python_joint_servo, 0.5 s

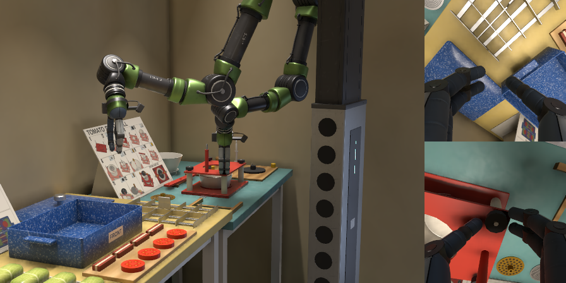R joints -70 10 76 -32 -111 -54, 269 132 106, 0 0 -100, -49 87 0, 34, tips 0 -26 145, 12 25 147, -12 25 147. L joints 48 18 90 -42 -106 -98, 353 630 253, 0 0 -100, -79 61 0, 27, tips 0 23 145, 12 -21 147, -12 -21 147. Torso joints 814. Base. Camera -736 1902 536, 51 -85 -16, -86 -51 0
right.servo_j([-1.216, 0.174, 1.321, -0.552, -1.933, -0.951])
right.gripper.move(0.034)
right.move_thumb(0.000, -0.026, 0.145)
right.move_index(0.012, 0.025, 0.147)
right.move_middle(-0.012, 0.025, 0.147)
left.servo_j([0.839, 0.310, 1.567, -0.729, -1.845, -1.715])
left.gripper.move(0.027)
left.move_thumb(0.000, 0.023, 0.145)
left.move_index(0.012, -0.021, 0.147)
left.move_middle(-0.012, -0.021, 0.147)
torso.move(0.814)
base.move(0.000, 0.000, 0.000)

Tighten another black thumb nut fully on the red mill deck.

right.servo_j([-1.240, 0.125, 1.392, -0.642, -1.797, -1.204])
right.move_thumb(0.000, -0.027, 0.145)
right.move_middle(-0.012, 0.026, 0.147)
left.move_thumb(0.000, 0.022, 0.146)
